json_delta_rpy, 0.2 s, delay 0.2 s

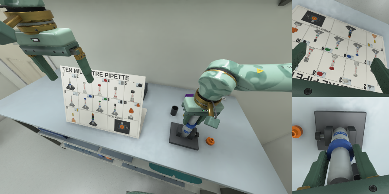R 416 -155 135, 0 0 -100, -9 100 0, 42. L 414 261 320, 0 0 -100, 1 100 0, 110. Base. Camera 187 8 485, 71 7 -70, 10 -99 0

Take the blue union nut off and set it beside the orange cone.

{"right": {"position": {"x": 0.7, "y": 0.1, "z": 28.7}, "grip": 0.29}}
